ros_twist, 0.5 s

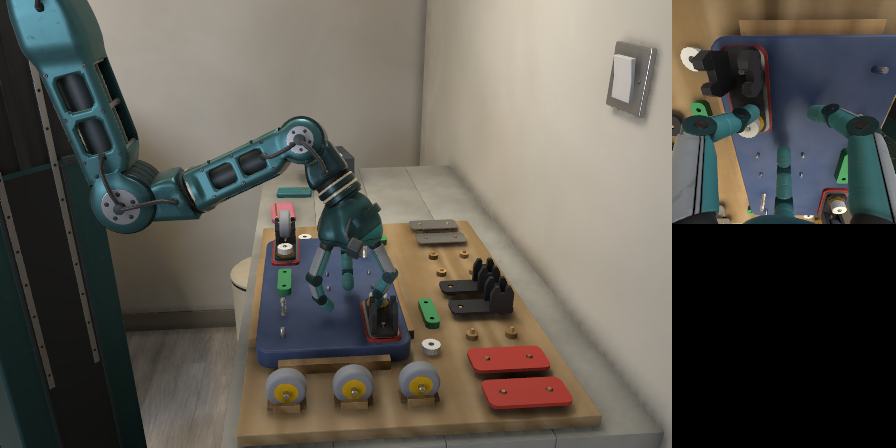R 401 205 877, 0 0 -100, -99 -14 0, 61, tips 0 -41 152, 33 19 152, -33 19 152. Base. Camera 826 -433 1323, -53 75 -40, 82 57 -1

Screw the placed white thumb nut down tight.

twist: {linear: {x: -0.019, y: 0.049, z: -0.002}, angular: {x: 0.00, y: 0.00, z: 0.00}}
gripper: {position: 0.058}
thumb: {thumb_x: 0.000, thumb_y: -0.005, thumb_z: 0.003}
index: {index_x: 0.000, index_y: 0.000, index_z: 0.000}
middle: {middle_x: 0.000, middle_y: 0.000, middle_z: 0.000}
cmd_vel: {linear: {x: 0.000, y: 0.000}, angular: {z: 0.000}}
